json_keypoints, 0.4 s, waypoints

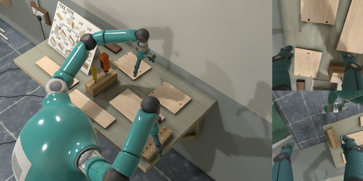R 318 -304 326, 0 0 -100, 0 100 0, 126, tips 0 -75 146, 12 74 147, -12 74 147. L 600 247 136, 1 -1 -100, -94 -35 0, 126, tips 0 75 145, 12 -74 147, -12 -74 147. Base. Camera -109 -1017 1605, 30 58 -76, 87 -49 -3
{"right": {"points": [317.5, -303.6, 446.1, 317.5, -376.8, 326.1, 317.6, -230.7, 326.0], "thumb": [0.0, -74.9, 145.6], "index": [11.5, 73.6, 146.7], "middle": [-11.5, 73.6, 146.7]}, "left": {"points": [599.5, 248.1, 255.9, 531.9, 221.9, 135.6, 668.8, 273.1, 136.3], "thumb": [0.0, 75.1, 145.4], "index": [11.5, -74.0, 146.6], "middle": [-11.5, -74.0, 146.6]}, "base": [0.0, 0.0, 0.000]}

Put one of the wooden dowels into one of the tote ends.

{"right": {"points": [317.3, -304.3, 446.0, 317.3, -377.3, 325.9, 317.4, -231.2, 326.0]}, "left": {"points": [599.4, 247.5, 256.2, 531.8, 221.4, 135.8, 668.6, 272.6, 136.6]}, "base": [13.5, -56.6, 0.019]}
